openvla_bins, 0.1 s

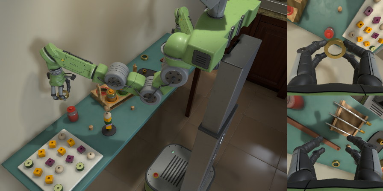R 246 -362 1788, -2 71 70, -13 69 -71, 60, tips 18 -38 147, 18 38 147, -18 38 147, -18 -38 146. L -417 -7 1260, -3 71 70, -12 70 -71, 38, tips 19 27 145, 18 -28 145, -18 -28 145, -18 27 145. Base. Camera 1131, 3 -71 -70

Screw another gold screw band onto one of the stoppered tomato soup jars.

128 128 128 128 128 128 122 128 128 128 128 128 128 128 128 128 128 128 128 129 131 134 129 105 105 48 128 128 128 128 128 128 128 128 128 128 128 128 128 128 128
